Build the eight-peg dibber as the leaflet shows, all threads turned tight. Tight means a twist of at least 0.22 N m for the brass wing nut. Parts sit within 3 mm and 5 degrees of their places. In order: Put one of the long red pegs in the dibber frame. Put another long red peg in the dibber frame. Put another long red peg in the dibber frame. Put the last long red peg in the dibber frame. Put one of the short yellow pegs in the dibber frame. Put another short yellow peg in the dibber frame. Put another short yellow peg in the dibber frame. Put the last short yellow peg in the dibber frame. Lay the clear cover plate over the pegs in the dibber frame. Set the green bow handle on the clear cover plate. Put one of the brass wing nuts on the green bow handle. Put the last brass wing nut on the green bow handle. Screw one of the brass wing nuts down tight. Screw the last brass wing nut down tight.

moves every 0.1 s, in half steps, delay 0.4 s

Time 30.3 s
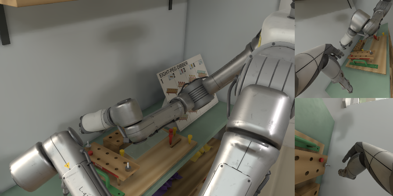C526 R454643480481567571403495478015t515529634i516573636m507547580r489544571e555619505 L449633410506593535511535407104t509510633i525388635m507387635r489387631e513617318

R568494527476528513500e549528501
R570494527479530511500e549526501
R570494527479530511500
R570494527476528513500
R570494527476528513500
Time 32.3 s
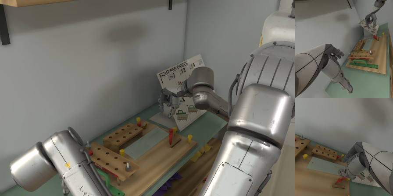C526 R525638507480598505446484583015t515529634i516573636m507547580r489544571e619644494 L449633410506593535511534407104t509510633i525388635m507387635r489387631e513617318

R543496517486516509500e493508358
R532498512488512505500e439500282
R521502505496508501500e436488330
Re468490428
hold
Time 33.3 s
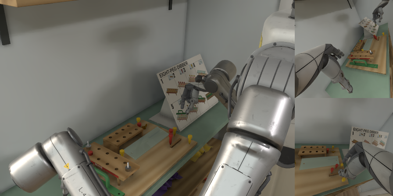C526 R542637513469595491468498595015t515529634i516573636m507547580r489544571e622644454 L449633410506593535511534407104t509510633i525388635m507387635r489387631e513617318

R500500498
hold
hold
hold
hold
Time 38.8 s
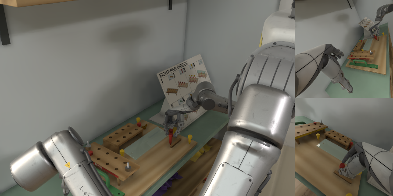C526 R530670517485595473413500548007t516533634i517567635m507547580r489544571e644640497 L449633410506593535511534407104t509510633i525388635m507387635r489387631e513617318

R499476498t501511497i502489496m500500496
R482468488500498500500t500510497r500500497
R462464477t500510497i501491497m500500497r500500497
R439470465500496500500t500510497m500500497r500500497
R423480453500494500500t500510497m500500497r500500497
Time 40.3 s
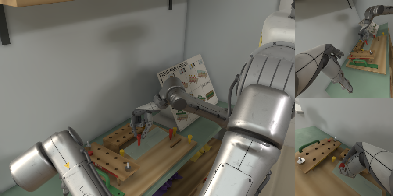C526 R491658493488595472408501540005t516535634i517565635m507547569r489545561e600642501 L449633410506593535511534407104t509510633i525388635m507387635r489387631e513617318

R423488453500494502500t500510497e412452530
R432492459498494501500t500510497e422452524
R455500475t500510497e448468512
R479506487t500510497e476488498
R495504495t500510497
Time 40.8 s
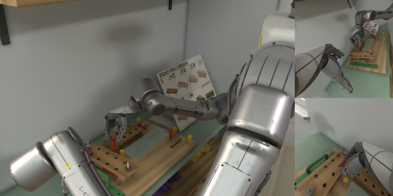C526 R467654478490595472407500536005t516535634i517565635m507548568r489547560e575631510 L449633410506593535511534407104t509510633i525388635m507387635r489387631e513617318

Rt500510497
Rt500510497
Rt500510497
Rt500510497
Rt499510497
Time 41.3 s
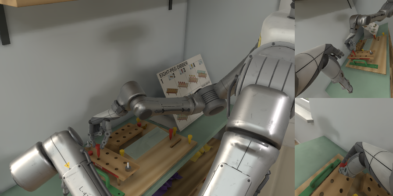C526 R458655473490595471406500534005t516535634i517565635m507548568r489547560e568627511 L449633410506593535511534407104t509510633i525388635m507387635r489387631e513617318

Rt499510497
Rt499510497
R504496501t499510497
R502482500t499510497
R502468500500502500500t499510497
R504466501500514500500t499510497e486488507
R506472501500526500500t499510497e484486508
R504482501500532500500t499510497e482484508
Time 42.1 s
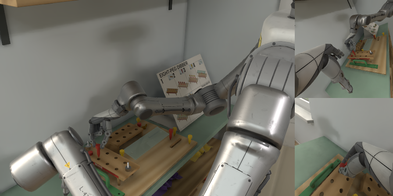C526 R458654473490595471406500534005t516535634i517565635m507548568r489547560e568627511 L449633410506593535511534407104t509510633i525388635m507387635r489387631e513617318

R504492499502536500500t499510497e480488497
R504498499502538500500t499510497e479490495
R504500499500538500500t499510497e479494485
R504504501500536500500t499510497
R504512501500530500500t499510497
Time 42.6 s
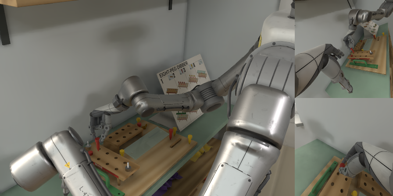C526 R458648473483595474416500555005t516535634i517565635m507548568r489547560e565624512 L449633410506593535511534407104t509510633i525388635m507387635r489387631e513617318

R504528499500518500500t499510497
R502542500t499510497
R504552501t499510497e507506496
R504556501t499510497
R503552503t499510497
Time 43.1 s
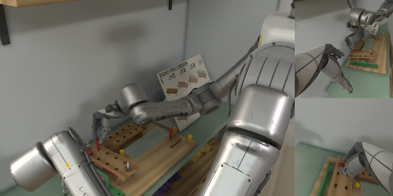C526 R458651473476595480435500576005t516535634i517565635m507548568r489547560e563625506 L449633410506593535511534407104t509510633i525388635m507387635r489387631e513617318

R504544501t499510497
R504528499t499510497
R502514500t499507498i501493498
R502506500t499503499i500498499
Rt500499500i500501500
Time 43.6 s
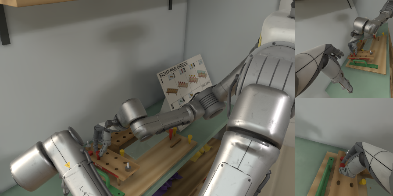C526 R458666473476595480436500577005t516535634i517565635m507548568r489547560e566628504 L449633410506593535511534407104t509510633i525388635m507387635r489387631e513617318

R504500501
R503498503t500499500
R507492504t500499500i500501500
R516486510t500497500i500503500
R539482526500502500500t500497500e526504529
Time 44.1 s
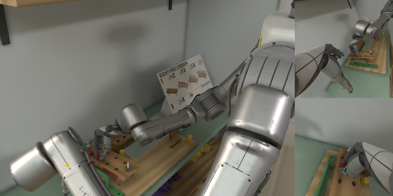C526 R458668473476595480436500576007t516534634i517567635m507548568r489547560e566628503 L449633410506593535511534407104t509510633i525388635m507387635r489387631e513617318

R564484542500504500500t500497500m500500502r500499503e547510542
R582492555500504500500t500498500i500502500m500499507r500499505e567514545
R588496562500506500500t500498500m500499508r500499506e579514546
R592498563500506500500i500502500m500500504r500499506e583510547
R592498563500506500500m500500502r500499505e588506546
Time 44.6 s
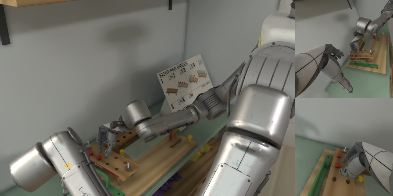C526 R466665478476595481437500578012t515531634i517570635m507548568r489547561e573630509 L449633410506593535511535407104t509510633i525388635m507387635r489387631e513617318

R592498563500504498500m500500502r500498504e588500544
R592498563500504498500e591496542
R594498564500506500500m500500502r500499502e593490539
R592498563500506500500m500500502e594484537
R592498561500506498500m500500502e594478535
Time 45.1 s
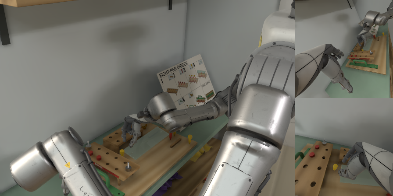C526 R489664495475595482441500580015t515529634i517573635m507547576r489545570e596632522 L449633410506593535511535407104t509510633i525388635m507387635r489387631e513617318

R592498563500506500500m500500502e597472534
R592498563500506500500m500500502e599466532
R590500561e596460529
R587502558500504498500e591458524
R576506551500506500500e581460515
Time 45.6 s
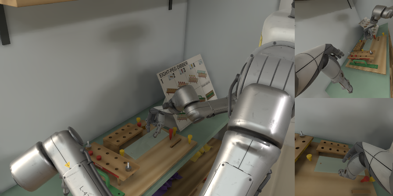C526 R514664513474595483445499583015t515529634i517573635m507547579r489544572e623627532 L449633410506593535511535407104t509510633i525388635m507387635r489387631e513617318

R551508535
R528512519
R513508507
hold
hold
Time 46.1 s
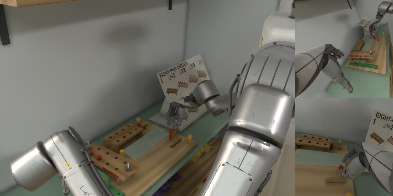C526 R534665527473595484448500586015t515529634i517573635m507547580r489544572e646617538 L449633410506593535511534407104t509510633i525388635m507387635r489387631e513617318

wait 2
R502500500
R500500500
R497504497
R491508494
R486512490
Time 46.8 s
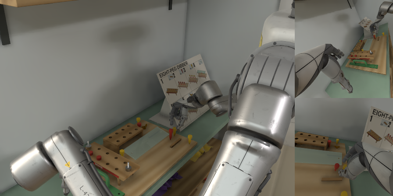C526 R535666528473595484448500586015t515529634i517573635m507547580r489544572e648616537 L449633410506593535511534407104t509510633i525388635m507387635r489387631e513617318

R484516490
R488514491
R495508495i499501500
Rt500504501i499497501
R502500500
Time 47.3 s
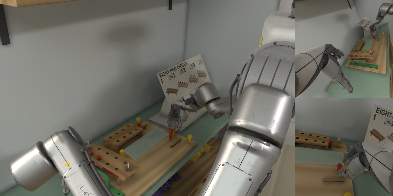C526 R532669527473595484448500586015t515529634i517573635m507547580r489544572e644619536 L449633410506593535511534407104t509510633i525388635m507387635r489387631e513617318

R502500500t501504500i500496500
Rt501506500i501494500
Ri501493500
R502496499t501504500
R500488498t500503499i500496499
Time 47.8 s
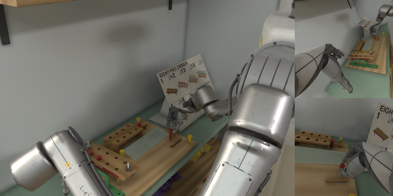C526 R531671526473595484448500586010t516532635i516570636m507547580r489544572e643620535 L449633410506593535511534407104t509510633i525388635m507387635r489387631e513617318

R497476495t501508497i501493497m500500498r500500498
R483468484t501512496i502489496m500500496r500500497e471502509
R465464467500498500500t501512496i502489496r500500497
R445470448500496500500t501512496i502488496m500500497r500500497
R430480434500494500500t501512497m500500497r500500497
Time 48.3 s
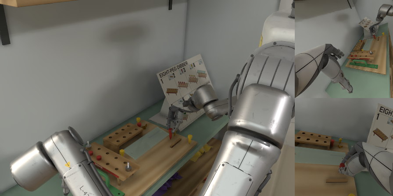C526 R530668526473595484449500586005t516535635i517566636m507547580r489544571e643620535 L449633410506593535511534407104t509510633i525388635m507387635r489387631e513617318

R423484428500494500500t501512497m500500497r500500497e399536476
R423484428500494500500t501512497m500500497r500500497e397528473
R425482428500494500500t501512497m500500497r500501497e399524467
R425484428500494500500t501512497m500500497r500501497e400520464
R425484428500494500500t501512496m500500497r500501497e402514462
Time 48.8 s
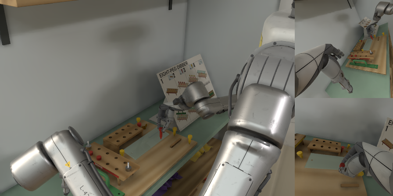C526 R515662511474595483446500584004t516536634i517565635m507547574r489544566e623628531 L449633410506593535511534407104t509510633i525388635m507387635r489387631e513617318

R425484428500494500500e403508458
R425484428500494500500t501512496m500501498r500501498e405502457
R425484428500494502500e408498455
R424482430500494502500e413492452
R426484431500494502500e415488451
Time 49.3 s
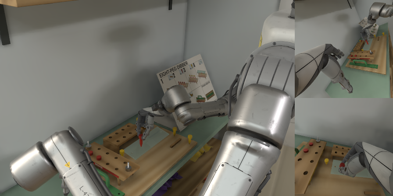C526 R494658491475595482441500581004t516536634i517566635m507547570r489545561e597633521 L449633410506593535511534407104t509510633i525388635m507387635r489387631e513617318

R431488434500494502500e422484455
R440494442e434484457
R460500462498498500500
R480506481
R496504493500498502500
